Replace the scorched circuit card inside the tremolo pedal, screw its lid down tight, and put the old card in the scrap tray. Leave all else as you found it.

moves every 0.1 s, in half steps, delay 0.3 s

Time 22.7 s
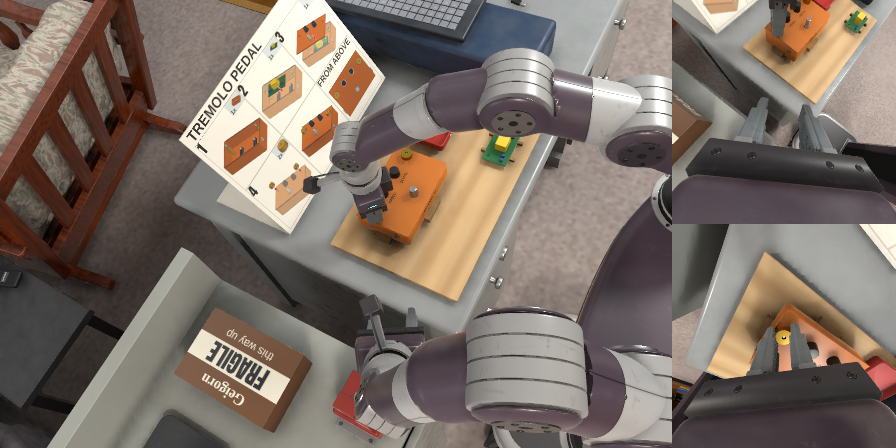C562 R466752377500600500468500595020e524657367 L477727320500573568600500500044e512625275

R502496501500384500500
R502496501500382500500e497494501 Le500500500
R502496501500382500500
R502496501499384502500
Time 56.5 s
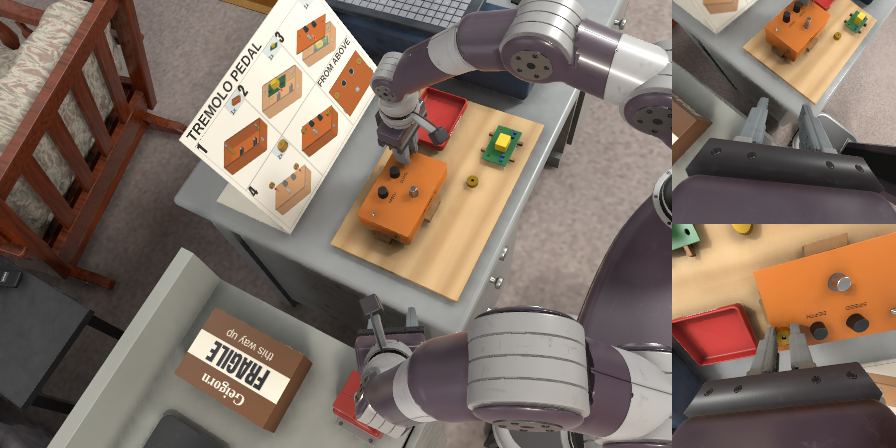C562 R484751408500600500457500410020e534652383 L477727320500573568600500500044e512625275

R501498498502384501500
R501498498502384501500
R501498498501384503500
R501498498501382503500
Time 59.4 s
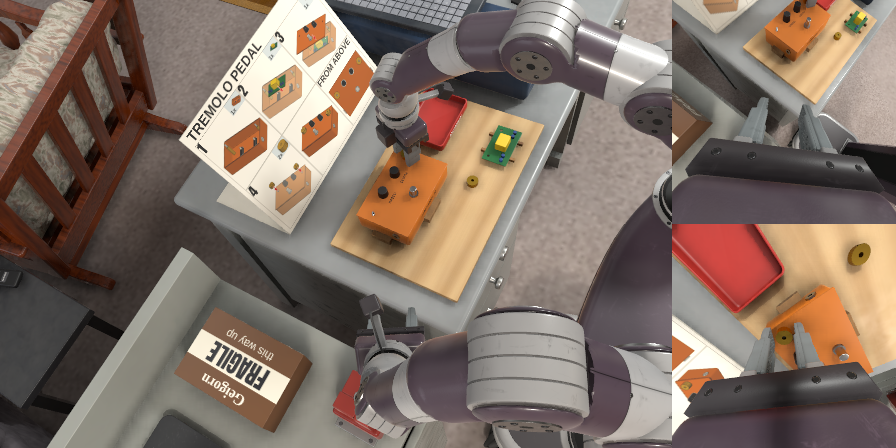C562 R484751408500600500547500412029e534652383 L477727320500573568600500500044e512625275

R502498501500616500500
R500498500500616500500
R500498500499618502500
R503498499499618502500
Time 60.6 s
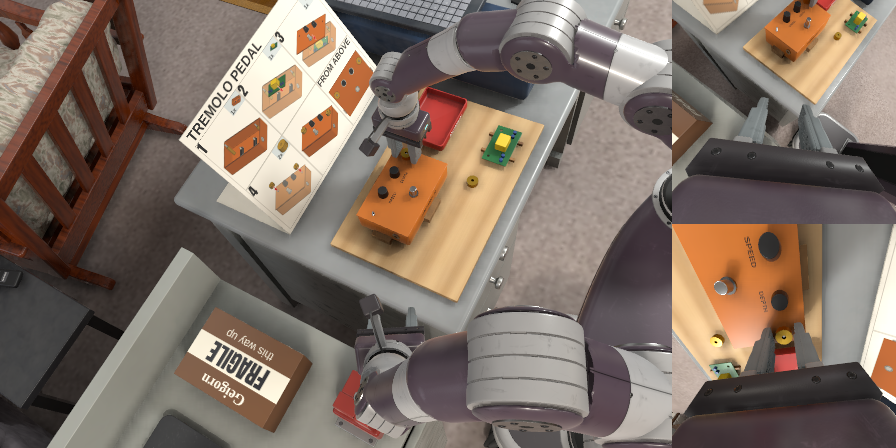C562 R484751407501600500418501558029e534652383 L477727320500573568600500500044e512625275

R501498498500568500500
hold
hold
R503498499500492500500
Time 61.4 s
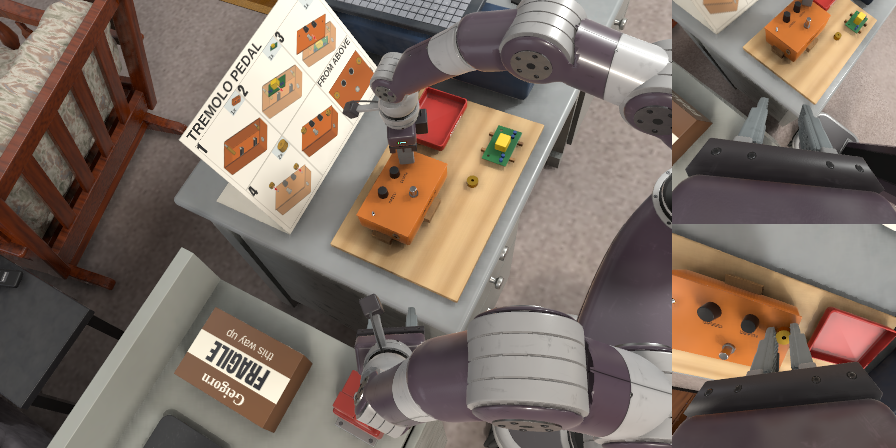C562 R484751408500600500500500600019e534652383 L477727320500573568600500500044e512625275

R503498499502384501500
R503498499502384501500
R503498499500384500500
R503498499500382500500
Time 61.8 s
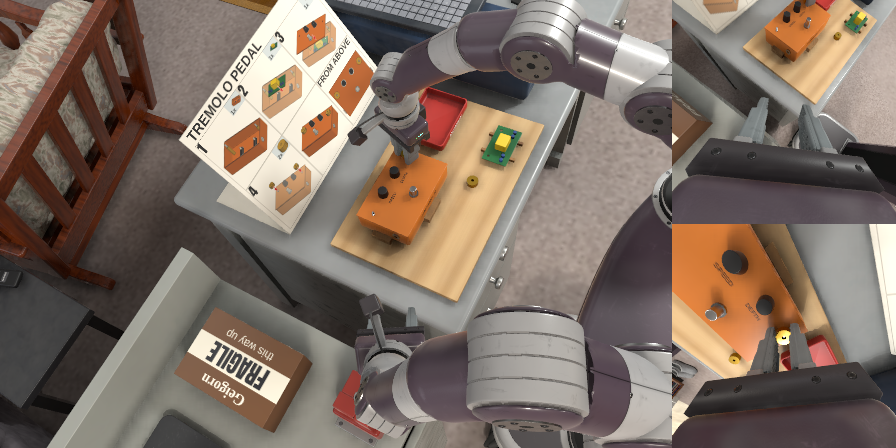C562 R484751408500600500428500570019e534652383 L477727320500573568600500500044e512625275

R503498499500382500500
R503498499500384500500
R503498499502382501500
R503498499502382501500
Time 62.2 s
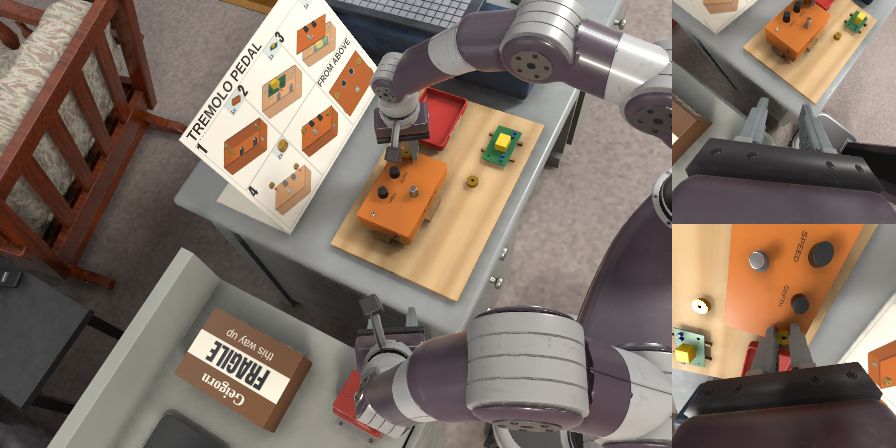C562 R484751408500600500401500488019e534652383 L477727320500573568600500500044e512625275

R503498499500382500500
R503498499500382500500
R503498499502384501500
R503498499502384501500
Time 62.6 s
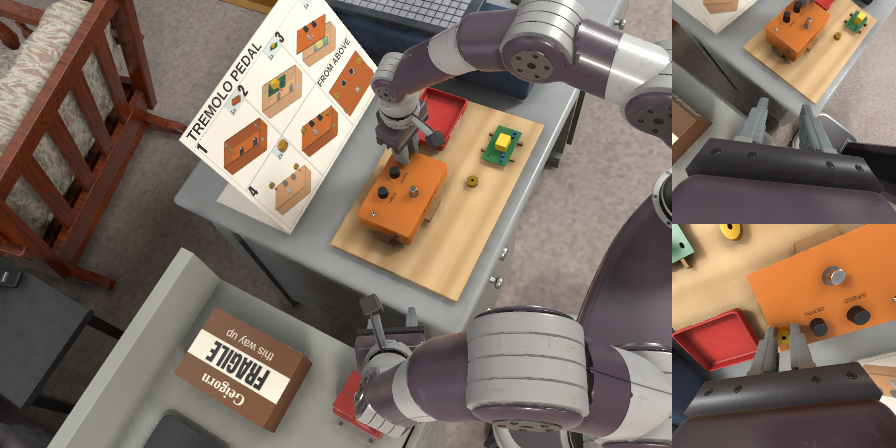C562 R484751408500600500447500415019e534652383 L477727320500573568600500500044e512625275

R503498499502384501500
R503498499502384501500
R503498499502382501500
R503498499502382501500
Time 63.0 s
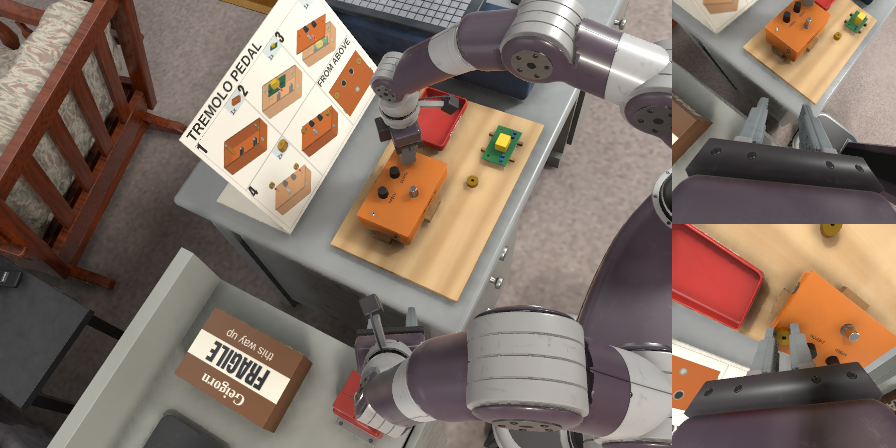C562 R484751408500600500533500406019e534652383 L477727320500573568600500500044e512625275

R503498499502382501500
R503498499502384501500
R503498499502384501500
R503498499502386501500
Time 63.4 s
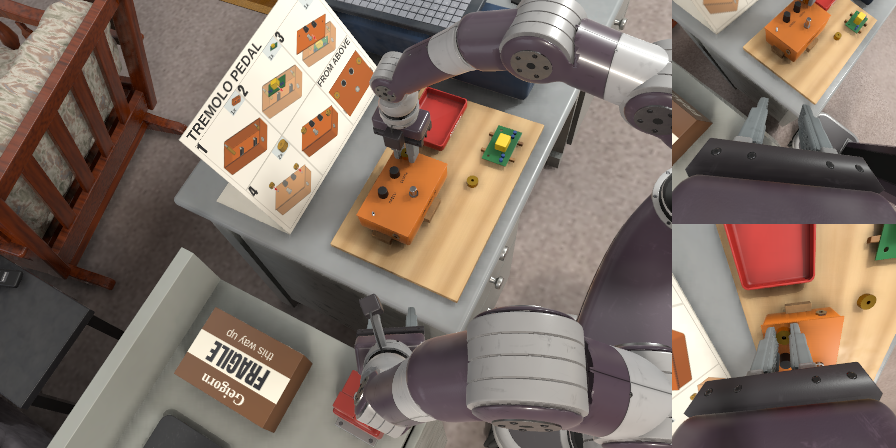C562 R484751408500600499594500467019e534652383 L477727320500573568600500500044e512625275

R503498499502404501500
R503498499500432500500
R503498499500462500500
hold
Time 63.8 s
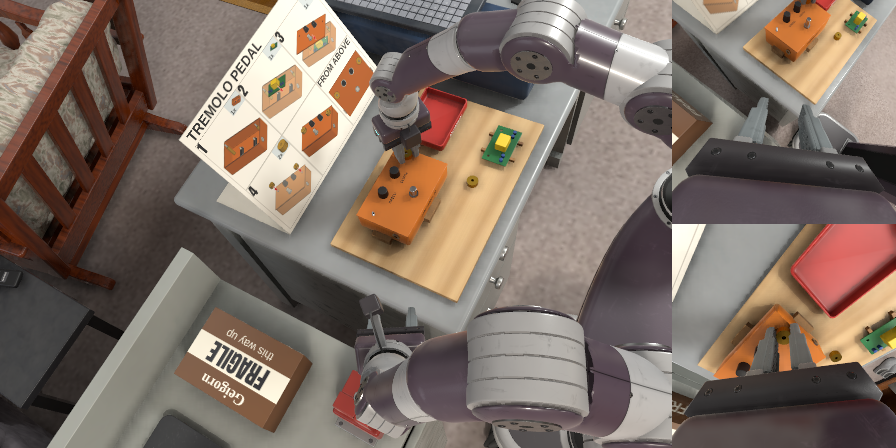C562 R484751408500600500586500552019e534652383 L477727320500573568600500500044e512625275

hold
R503498499500528500511
R503498499500558500500
R500498500500584500500
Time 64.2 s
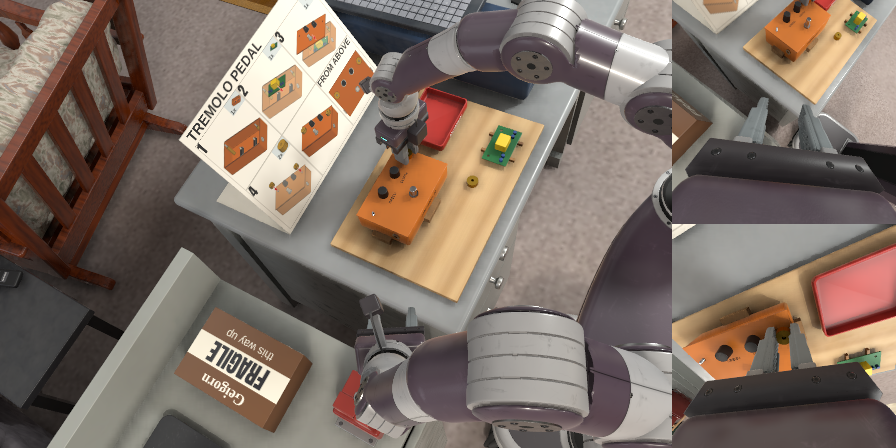C562 R484751408500600500564500577019e534652383 L477727320500573568600500500044e512625275

R500498500500606500500
R502498501500616500500
R502498501499616502500
R503498499499618502500
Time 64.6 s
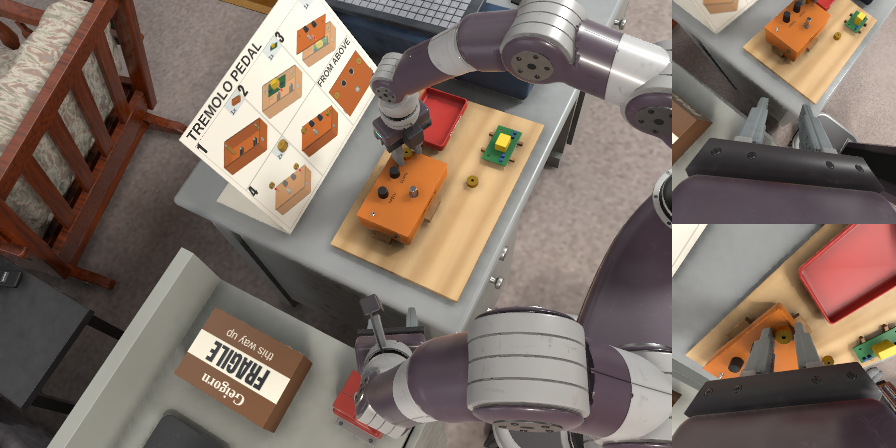C562 R484751407500600500589500546030e534652383 L477727320500573568600500500044e512625275

R503498499500618500500
R500498500498618499500
R500498500498616499500
R503498499500616500500
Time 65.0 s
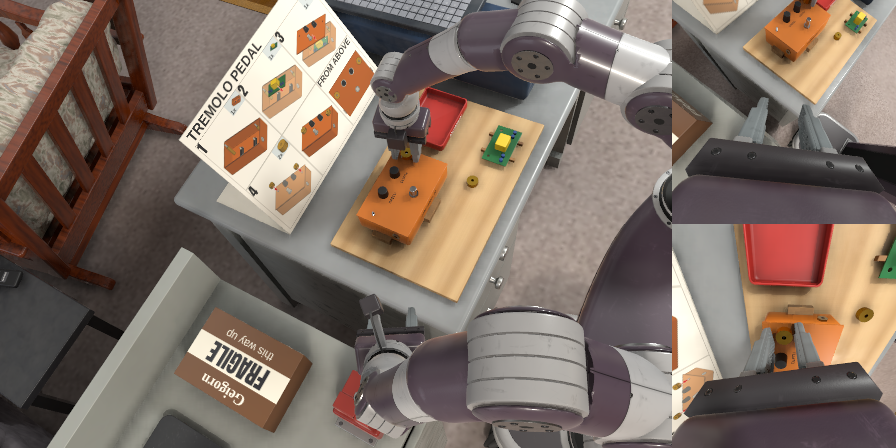C562 R484751408500600500592500461030e534652383 L477727320500573568600500500044e512625275

R503498499500618500500
R503498499498618499500
R502498501498616499500
R502498501500616500500
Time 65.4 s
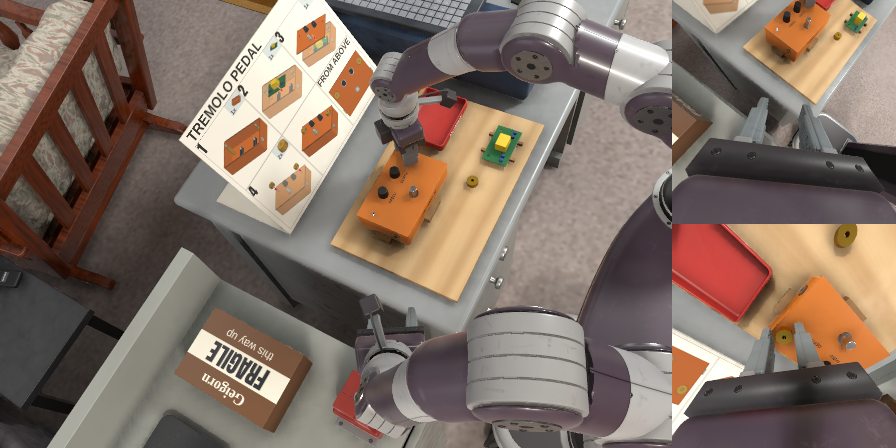C562 R484751408500600500527500404030e534652383 L477727320500573568600500500044e512625275

R502498501500616500500
R501498498499616502500
R501498498499618502500
R503498499500616500500
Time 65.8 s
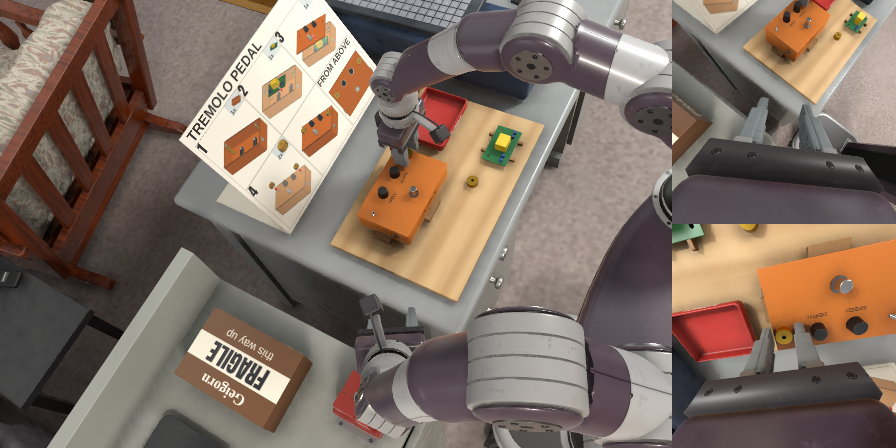C562 R484751408501600500442500419030e534652383 L477727320500573568600500500044e512625275

R502498501500616500500
R502500501500616500500
R503500499499618502500
R503498499499618502500
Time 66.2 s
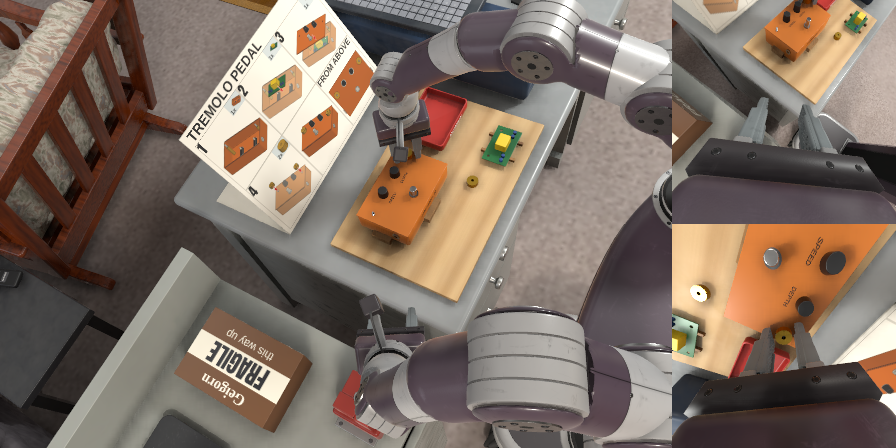C562 R484751407500600500400500495030e534652383 L477727320500573568600500500044e512625275

R502496501500616500500
R500498500500616500500
R501500498499608502470
R503498499499566502500
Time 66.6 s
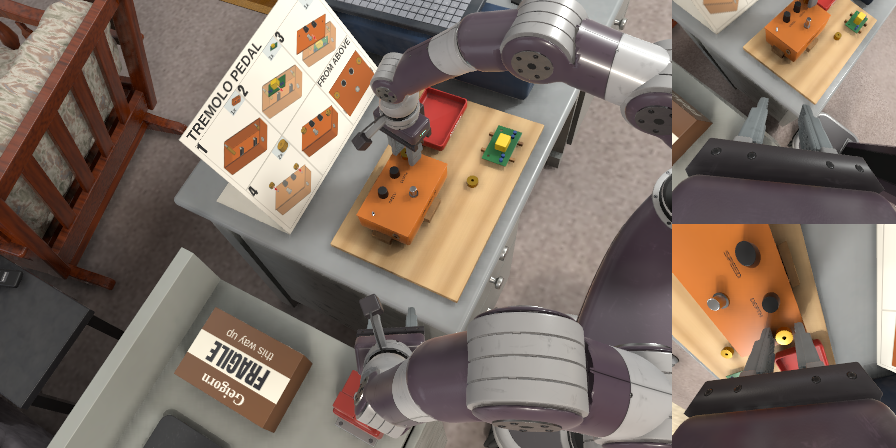C562 R484751407500600500433500575030e534652383 L477727320500573568600500500044e512625275

R503498499500522500500
hold
R503496499500492500500
R503496499500450500500
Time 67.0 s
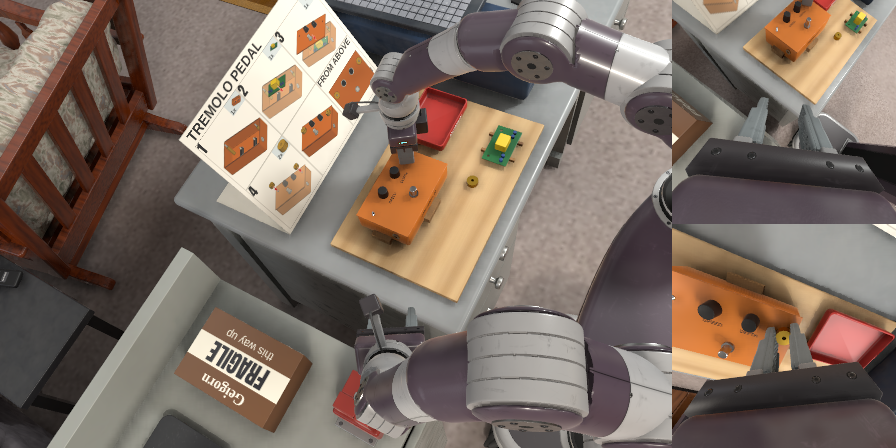C562 R484751408500600500500500600020e534652383 L477727320500573568600500500044e512625275

R503496499500406500500
R503496499500388500500
R502496501500384500500
R502496501502382501500
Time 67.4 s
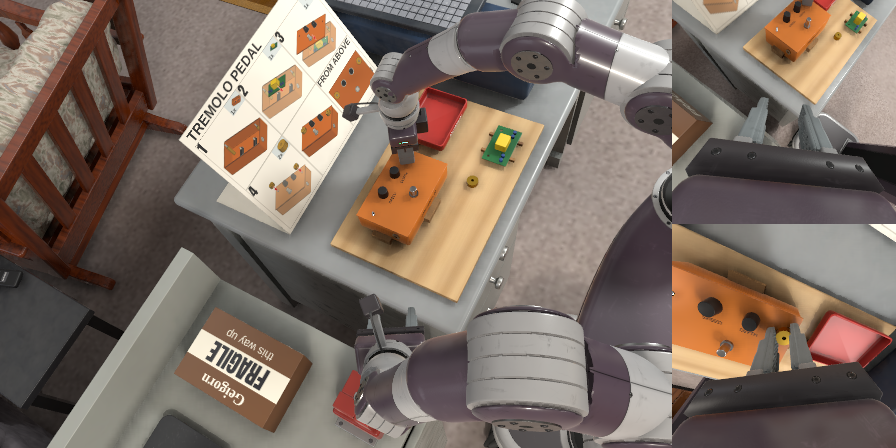C562 R484751407500600500485500599020e534652383 L477727320500573568600500500044e512625275

R502496501502382501500
R502496501502384501500
R502496501502384501500
R502496501502382501500
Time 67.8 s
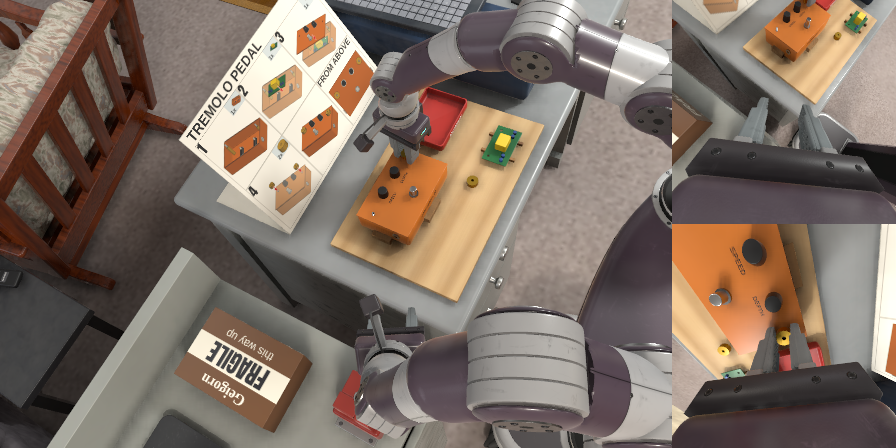C562 R484751407500600500415500552020e534652383 L477727320500573568600500500044e512625275

R502496501502382501500
R502496501502382501500
R500496500502384501500
R500496500502384501500
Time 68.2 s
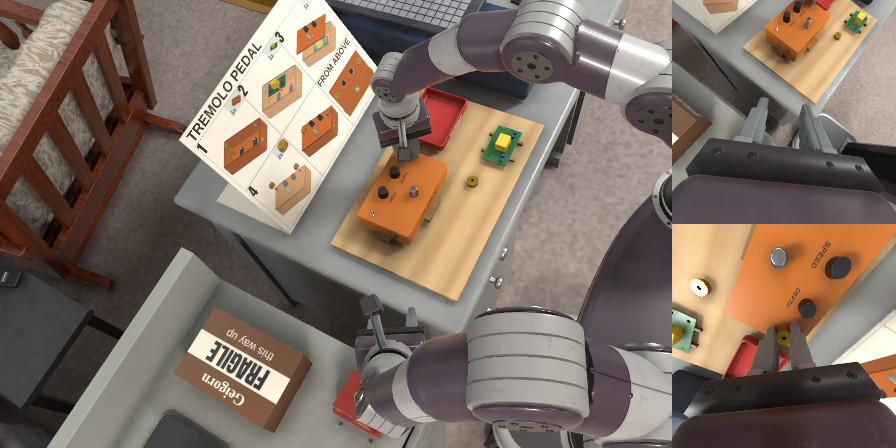C562 R484751407500600500406500466019e534652383 L477727320500573568600500500044e512625275

R500496500502382501500
R500496500502382501500
R500496500502382501500
R500496500502384501500
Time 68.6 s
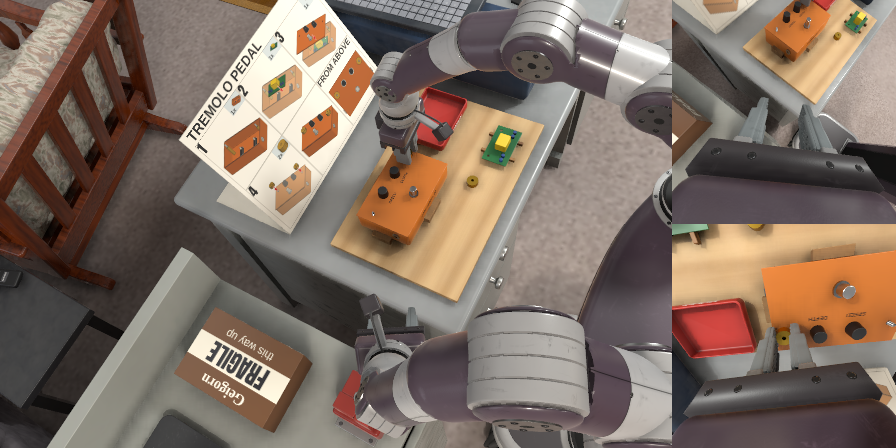C562 R484751407500600500467500406019e534652383 L477727320500573568600500500044e512625275

R500496500502384501500
R501496498502384501500
R501496498501384503500
R501496498501382503500
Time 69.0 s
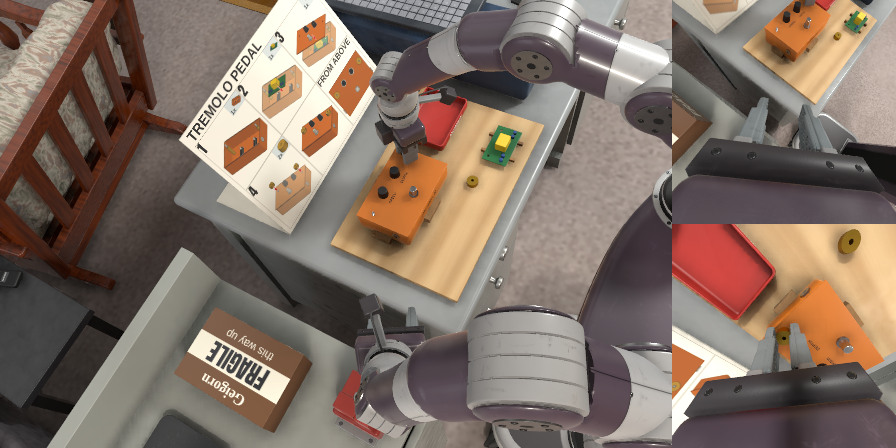C562 R484751408501600500553499415019e534653383 L477727320500573568600500500044e512625275

R501496498501382503500
R501496498500384500500
R501496498500386500500
R501496498499406502500
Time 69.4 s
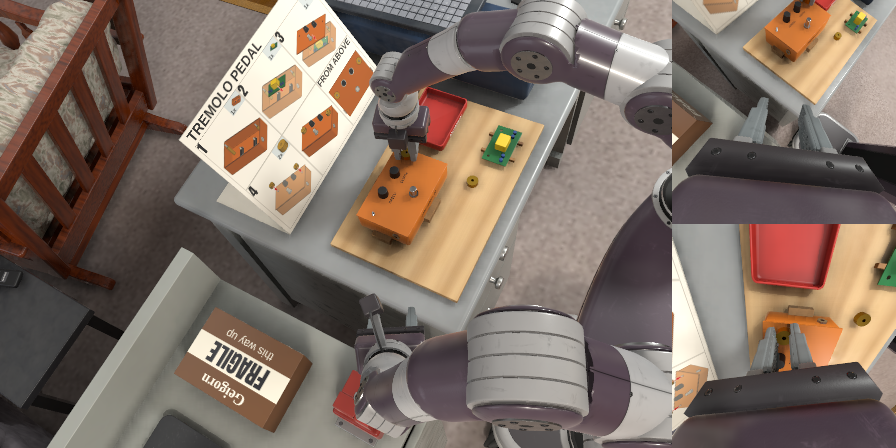C562 R484751408501600500599499489019e534652383 L477727320500573568600500500044e512625275

R503498499499430502500
R503498499500462500500
hold
hold
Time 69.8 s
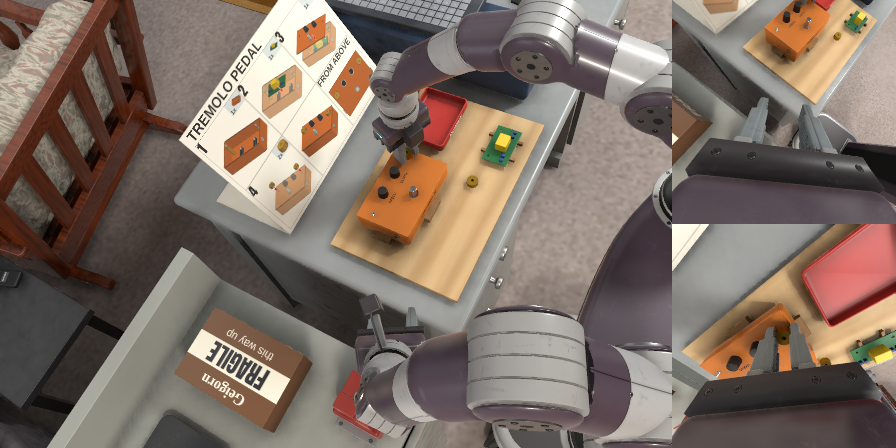C562 R484751408500600500576500565019e534653383 L477727320500573568600500500044e512625275

R503496499500526500510
R503496497500558500500
R503498499500586500500
R503500499500606500500
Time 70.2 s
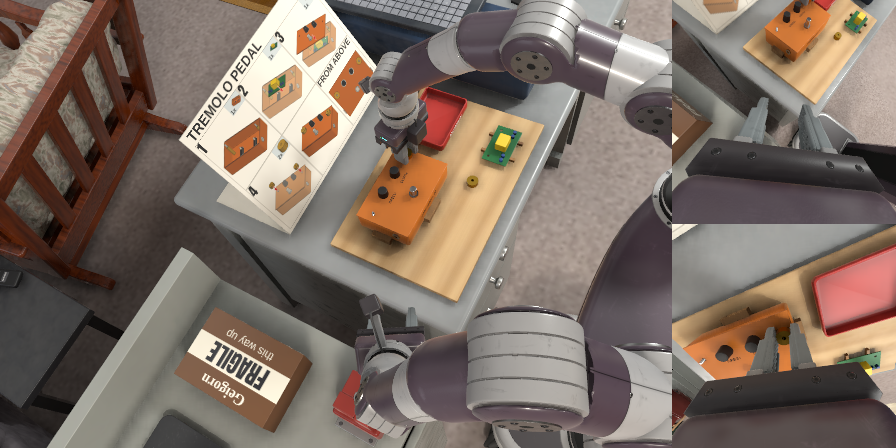C562 R484751408500600500564500577019e534653383 L477727320500573568600500500044e512625275

R502500501500614500500
R502498501500618500500
R503498499500618500500
R503498499499616502500
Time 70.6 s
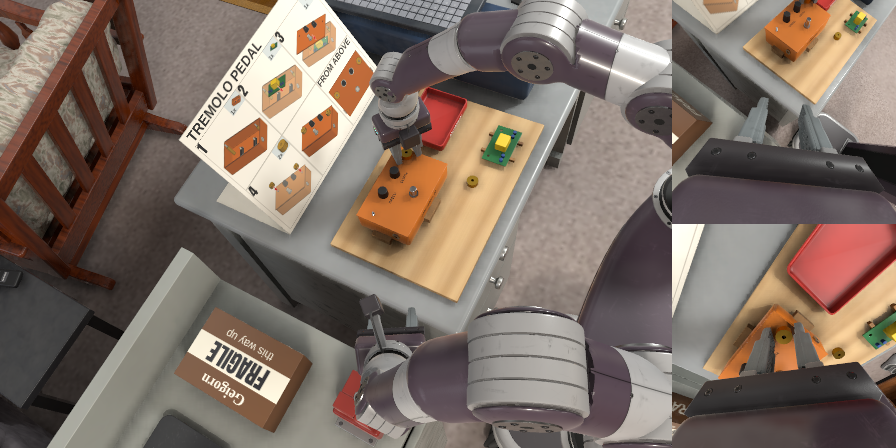C562 R484751407500600500596500526029e534652383 L477727320500573568600500500044e512625275

R503498499499616502500
R502498501498618499500
R500498500498618499500
R500498500500618500500
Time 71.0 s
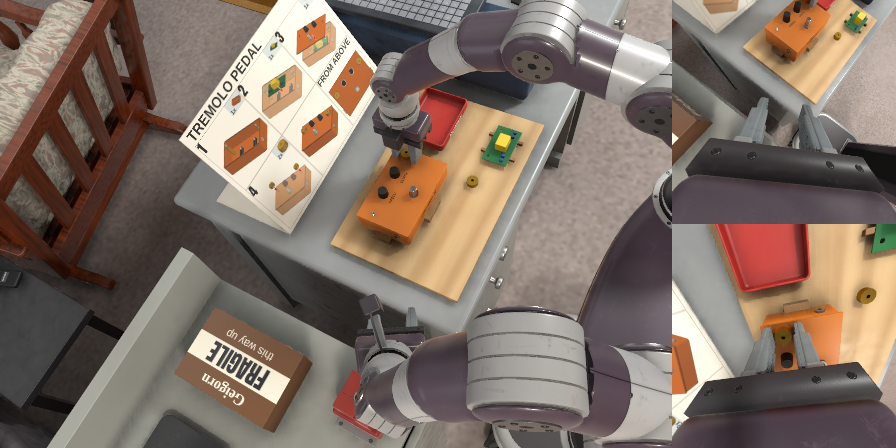C562 R484751407500600500581500441029e534652383 L477727320500573568600500500044e512625275

R503498499500616500500
R503498499498616499500
R503498499498618499500
R502498501500616500500
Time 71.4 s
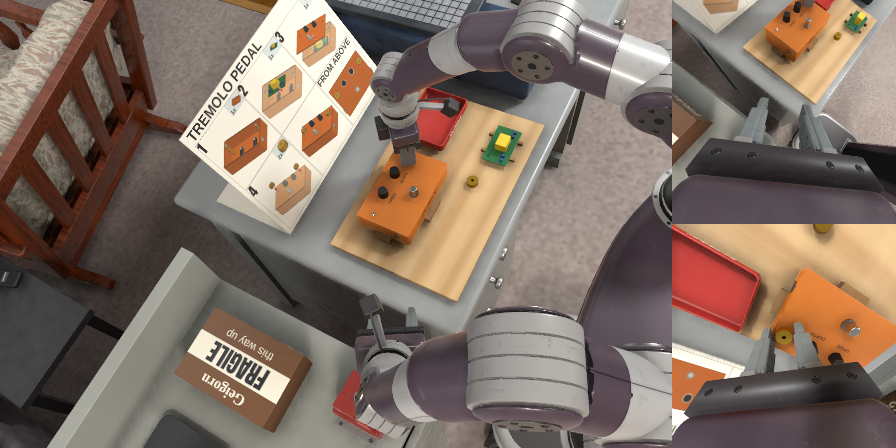C562 R484751408500600500504500400029e534652383 L477727320500573568600500500044e512625275

R502498501500616500500
R503498499499616502500
R503498499499616502500
R503498499500616500500
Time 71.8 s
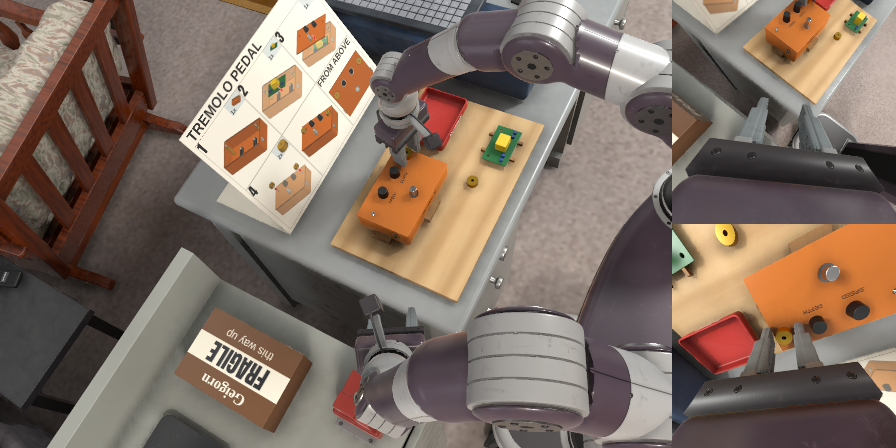C562 R484751407501600500425500434029e534652383 L477727320500573568600500500044e512625275

R500498500500616500500
R500498500500616500500
R502498501499618502500
R503498499499618502500
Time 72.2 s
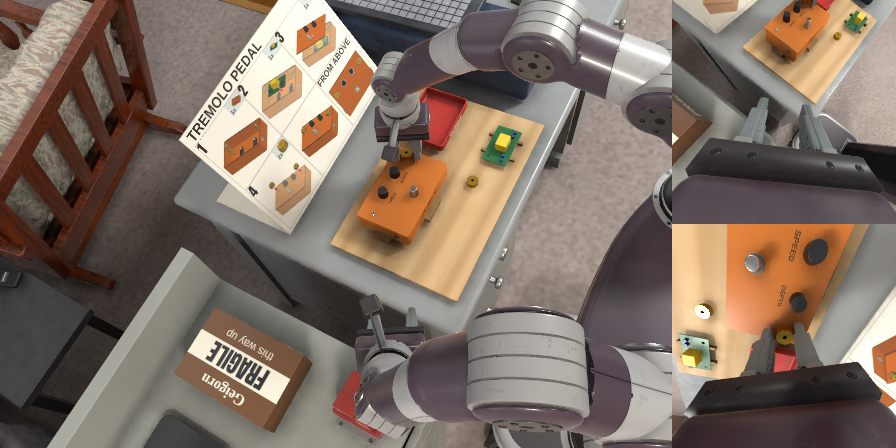C562 R484751407500600500401500517029e534652383 L477727320500573568600500500044e512625275

R503498499500616500500
R503498499500608500470
R500500500500566500500
R503500499500524500500
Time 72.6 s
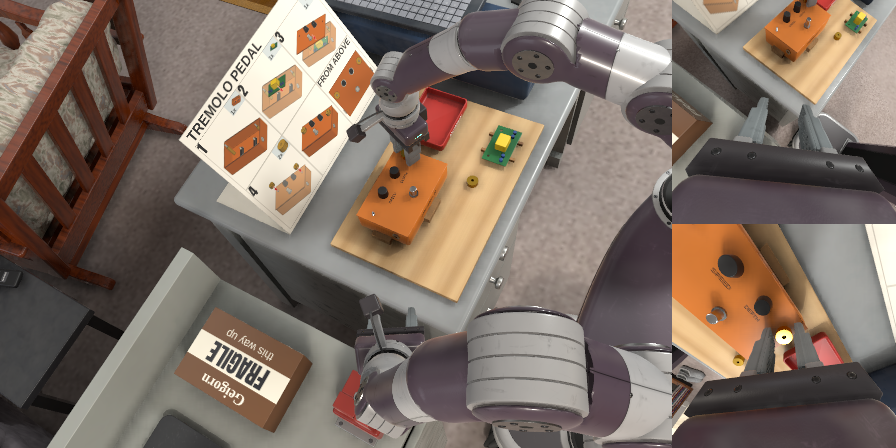C562 R484751407500600500452500587029e534652383 L477727320500573568600500500044e512625275

hold
R503500499500490500500
R503500499500448500500
R503500499500406500500
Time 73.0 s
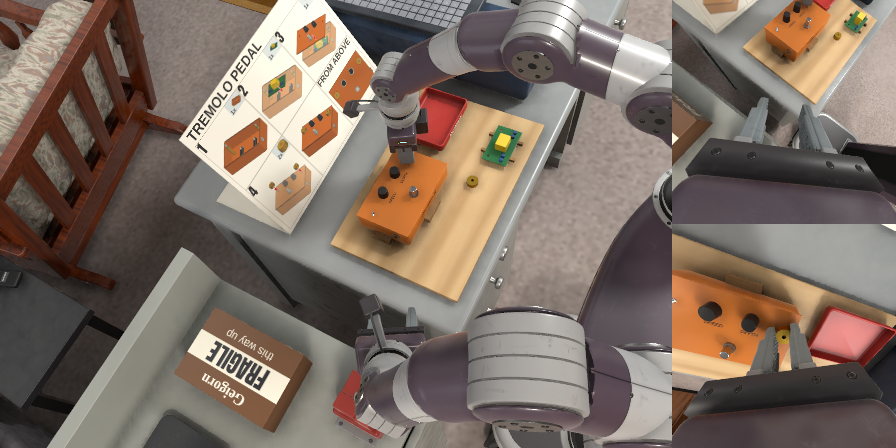C562 R484751407500600500502500600020e534652383 L477727320500573568600500500044e512625275

R503500499500388500500
R503498499500384500500
R503500499500382500500
R503500499500382500500
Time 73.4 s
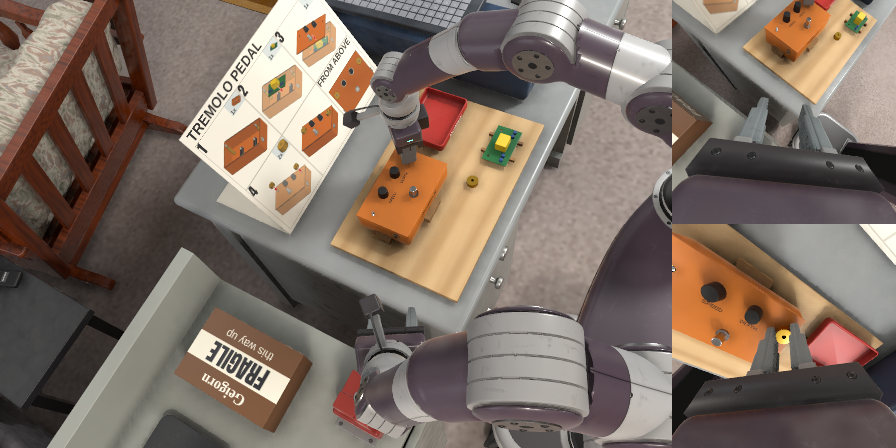C562 R484751408500600500466500594019e534652383 L477727320500573568600500500044e512625275

R503500499502382501500
R503498499502382501500
R503498499500382500500
R503498499500382500500
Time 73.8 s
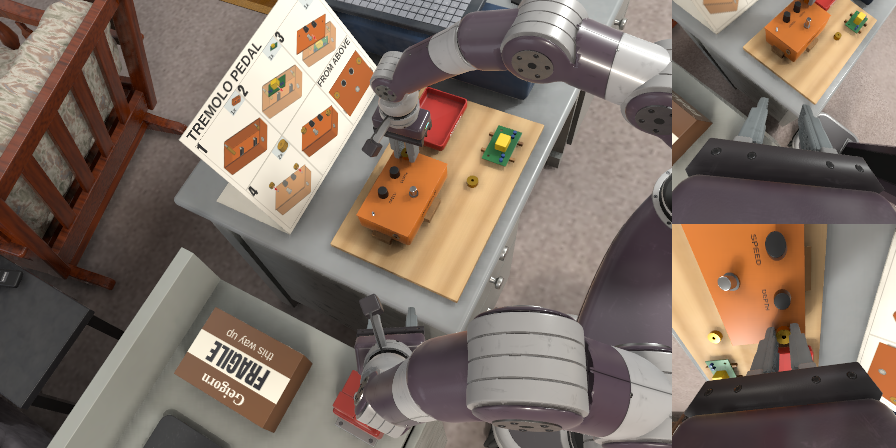C562 R484751408500600500405500533019e534652383 L477727320500573568600500500044e512625275

R503498499500384500500
R503500499500384500500
R503498499500384500500
R503498499502384501500
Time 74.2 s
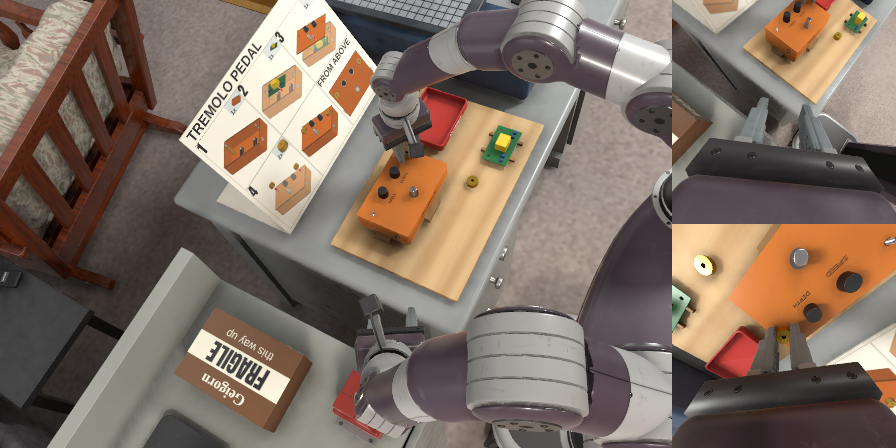C562 R484751408500600500416500446019e534652383 L477727320500573568600500500044e512625275

R503498499502382501500
R503500499503382499500
R503500499503384499500
R503498499502384501500
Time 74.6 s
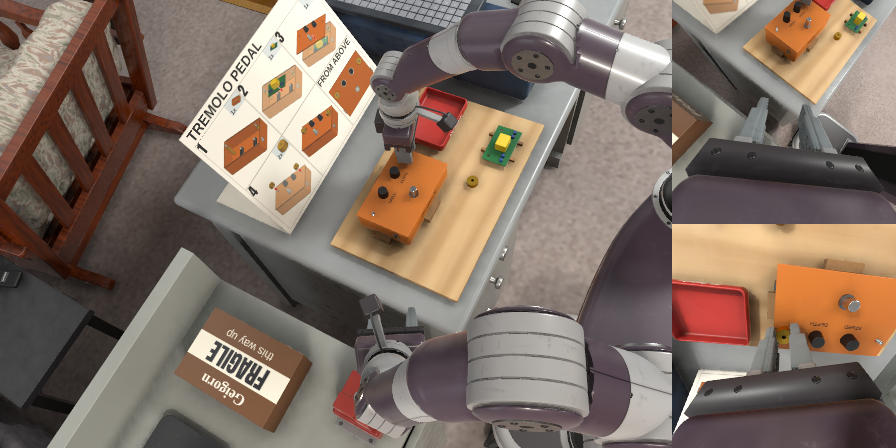C562 R484751407500600500489500401019e534652383 L477727320500573568600500500044e512625275

R503498499500384500500
R503498499500382500500
R503496499502382501500
R502496501502384501500
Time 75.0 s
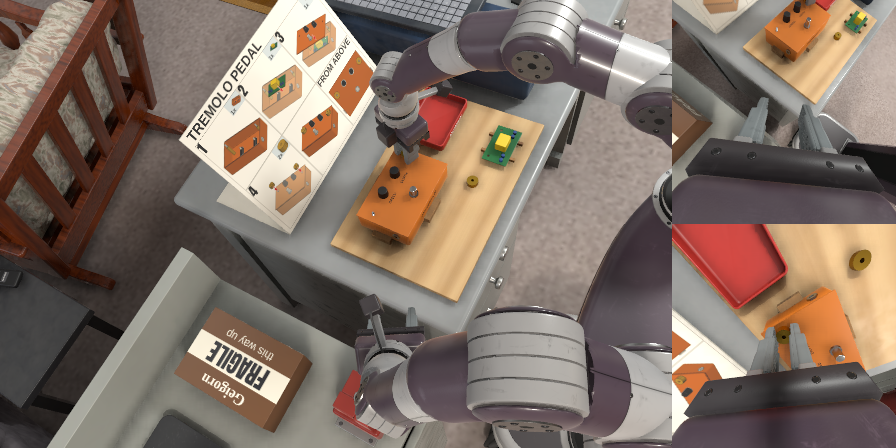C562 R484751407500600500570500429019e534652383 L477727320500573568600500500044e512625275

R502496501500384500500
R502494501500388500500
R503496499500406500500
R503496499499430502500
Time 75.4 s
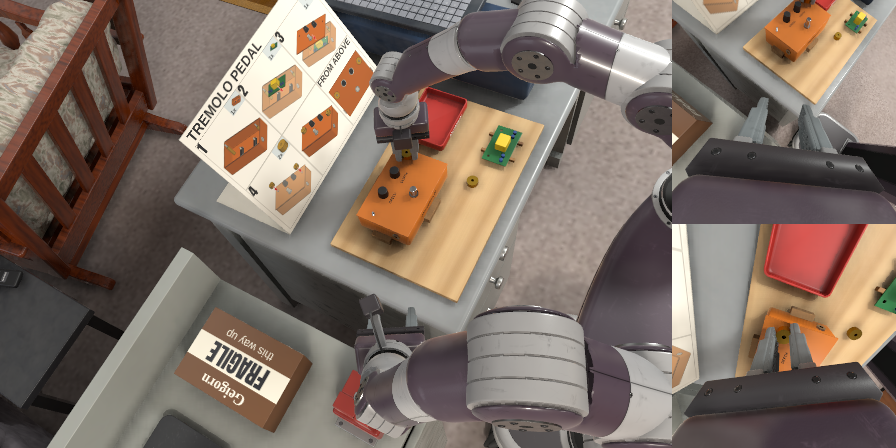C562 R484751407500600500599500511019e534652383 L477727320500573568600500500044e512625275

R500498500499462502500
R500498500
R502498501502498501500
hold
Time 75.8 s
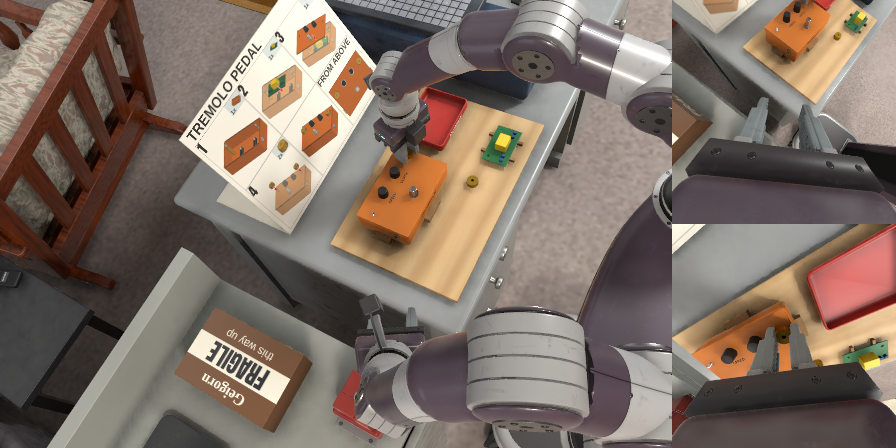C562 R484750407500600500569500573019e534652383 L477727320500573568600500500044e512625275

R503498499500500500500
R501494498 L503498503
R500482500 L504498523
R502468501 L508498548500502500500
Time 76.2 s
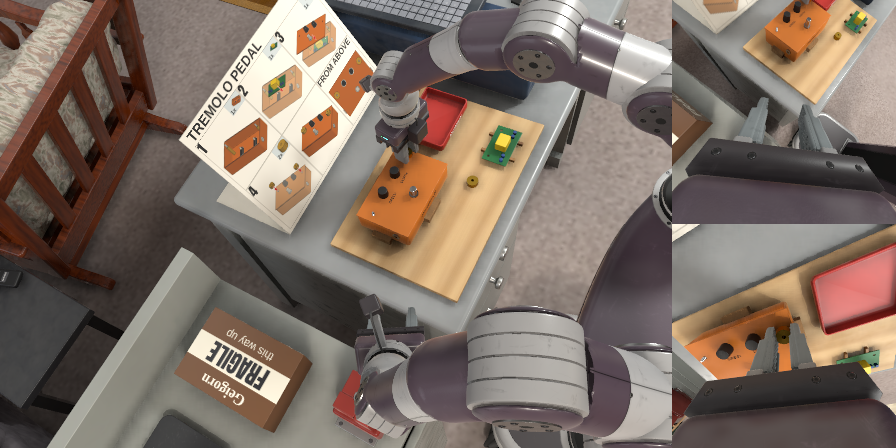C562 R484750408500600500564500577019e534652383 L477727320500573568600500500044e512625275

R506458500500508500500 L513498575500506500500
R513450505500518500500 L515498595500508500500
R539454516498526499500 L516498604502508501500
R567464526498532499500 L517496606502508501500
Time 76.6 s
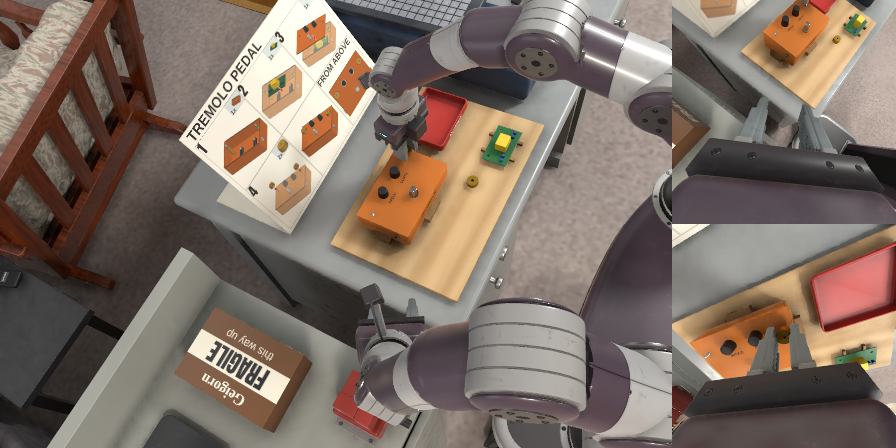C562 R484747407500600500564500577019e535650382 L477727325500573568600500500044e512625278

R585478535500534500500 L518496604502506501500
R596488541501534498500 L517498606502506501500
R600492542499534497500 L517500606502508501500
R600492542499536497500 L516506604502508501496
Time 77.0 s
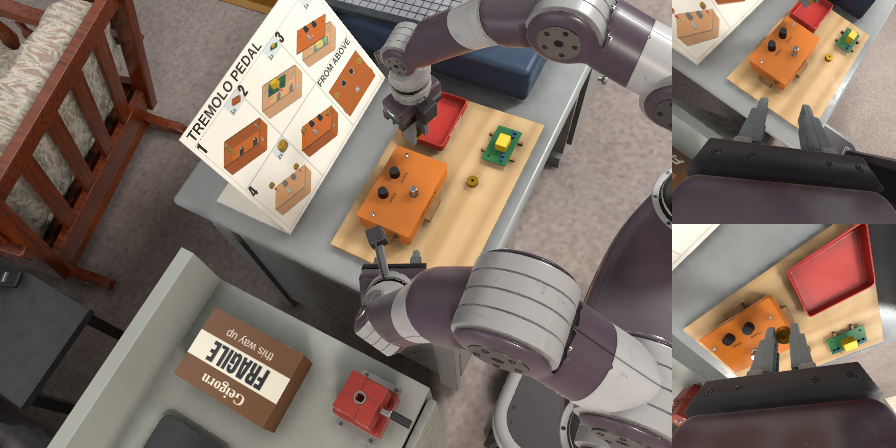C562 R492738411499600500577501563019e543642382 L480727347505574568600500493044e512627289

R600494542501536498500 L515524595502508501500
R602492541501534498500 L514538586504508501500
R600492541501534496500 L512542562
R600492541501534496500 L509534535502502501500
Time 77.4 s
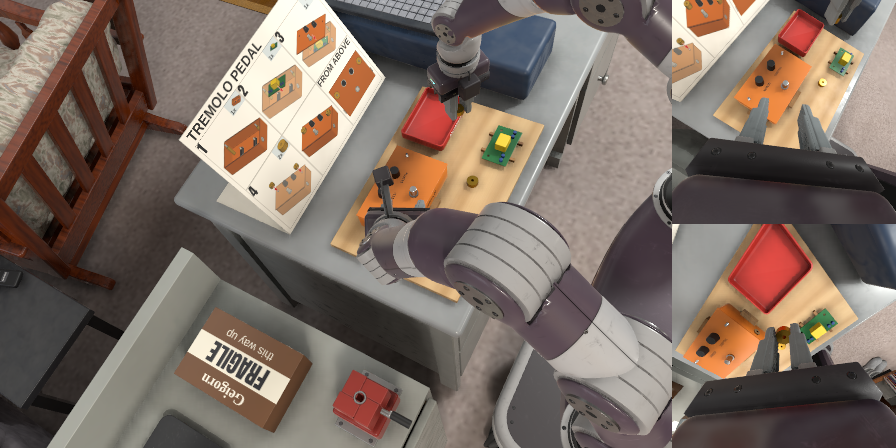C562 R512736420499600499591501541019e555635385 L484729370508574567599500488040e511631302

R598492540501534498500 L503518514
R595492538501532498500 L501504503502500501497
R575494529501524498500 L499498497502500501497
R551496518501518498500 L499498497
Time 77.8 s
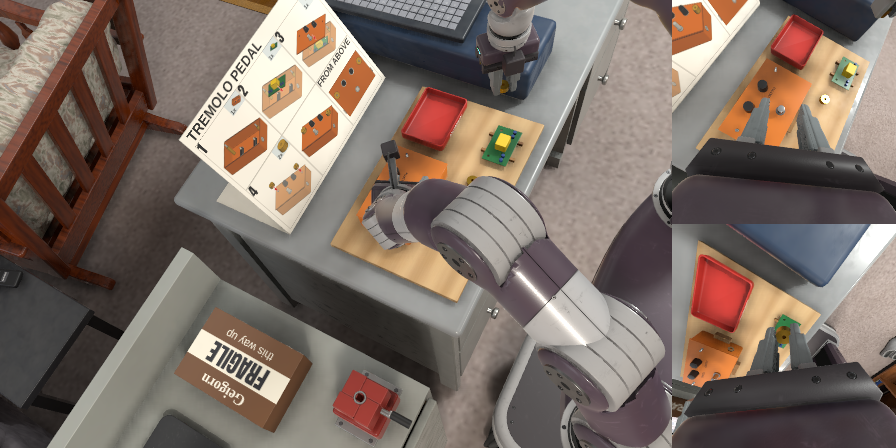C562 R534734429499600500599501516019e566631388 L486737384511574567599500484040e508640313

R526496510
R509498503501502498500
R503498499
hold
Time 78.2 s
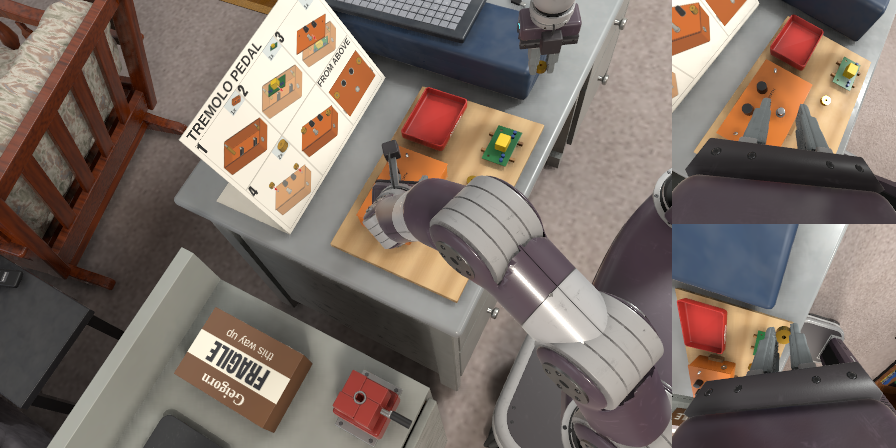C562 R550733436499600500600501496019e574629390 L486738385511573567599500483037e508641313

hold
hold
hold
R499498497
L499498496
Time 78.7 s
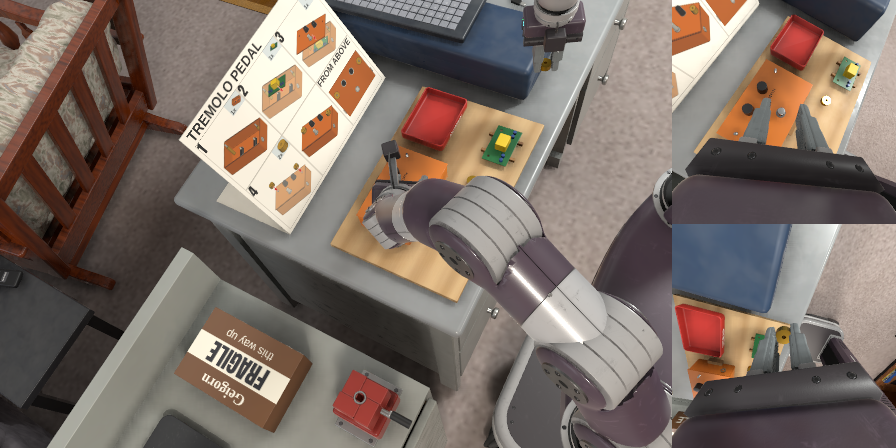C562 R551733436500600500600500495019e574629390 L486738385511573567599500483037e508641313

R499498496
hold
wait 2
L501514503
L504528508
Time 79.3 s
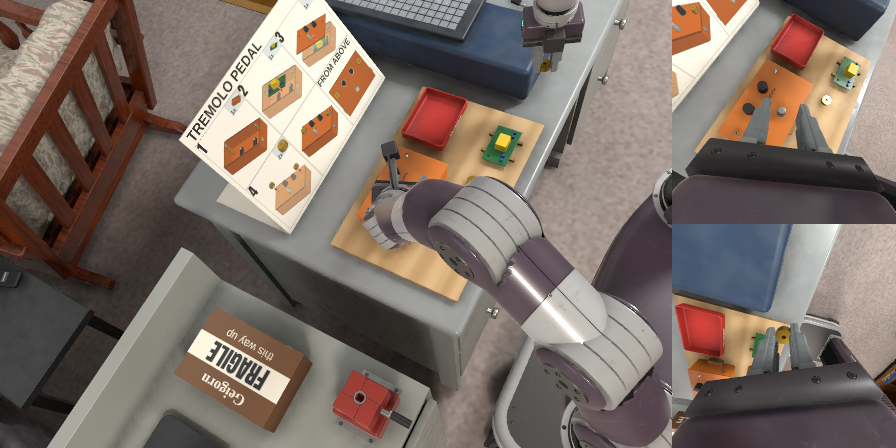C562 R551733436500600500600500495019e574629390 L486738384511573567599500483037e508641313

L504536512500502500500
L503536514500502500491
L502530511
L504520508
L503510503
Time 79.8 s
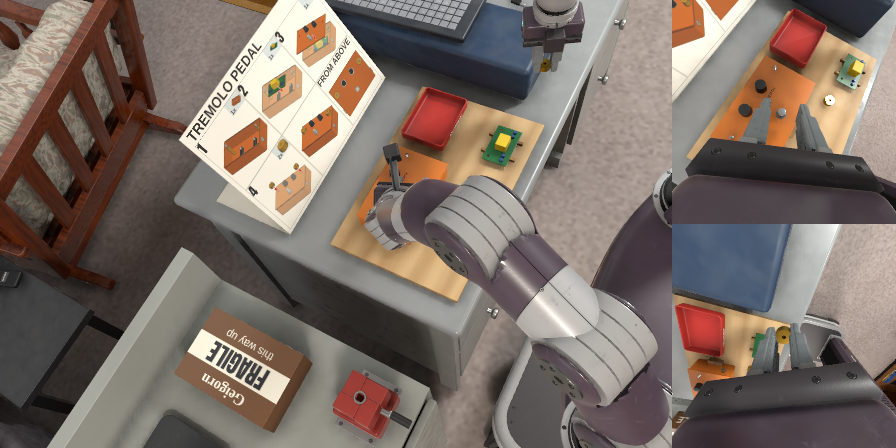C562 R551733436500600500600500495019e574629390 L487743386512573567598500483037e507645316

hold
hold
L501496498500500500472
hold
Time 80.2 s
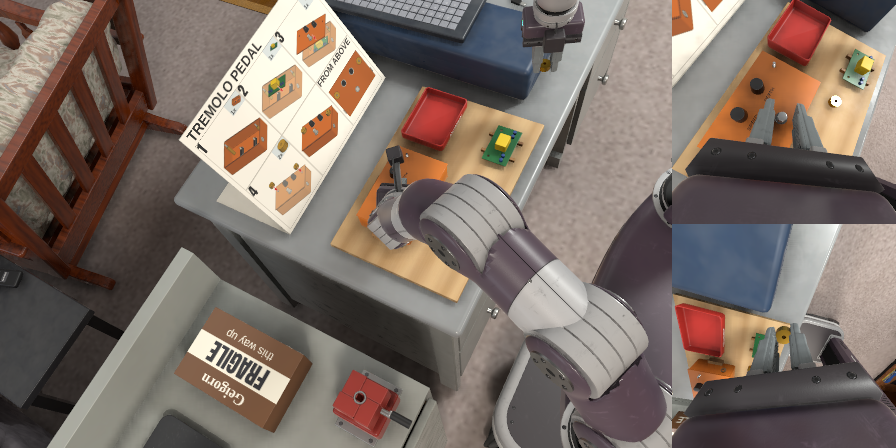C562 R551733436500600500600500495019e574629390 L487749389512573567598500482028e505649319

hold
hold
hold
hold
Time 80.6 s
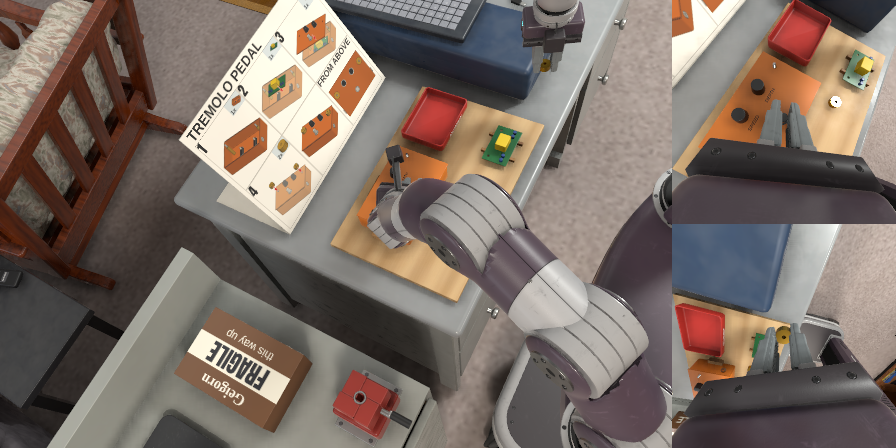C562 R551733436500600500600500495019e574629390 L487749389512573567598500482012e506649319

L499492497
L499484497
L501478498
L501474496
L501470496
L501470496
